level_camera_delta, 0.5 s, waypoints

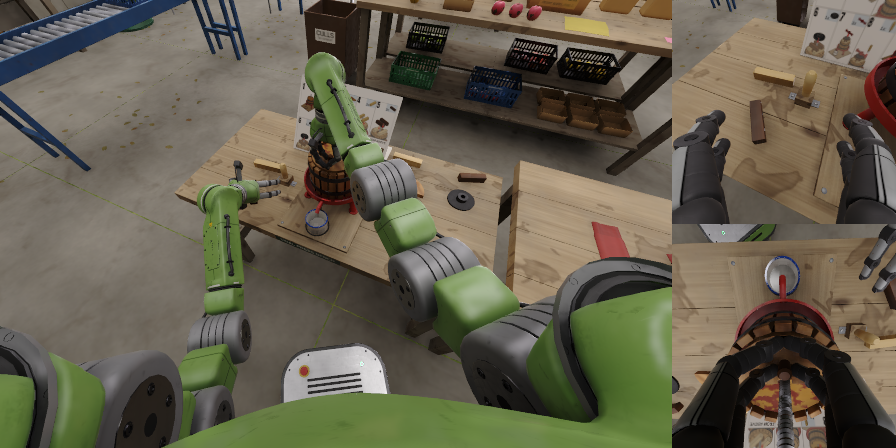R -24 531 570, 0 100 0, -91 0 41, 0, tips 18 -6 146, 18 7 146, -18 14 146, -18 -14 147. L -272 628 552, 4 64 76, 100 0 -5, 126, tips 18 74 146, 18 -74 146, -18 -73 147, -18 74 147. Base. Camera 767, 0 84 54, 100 0 0

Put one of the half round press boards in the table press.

R500502500500500500500t500500499i500499499m500496499r500503499 L500500500500500500500t500499501i500500500m500500500r500500500 B500500500
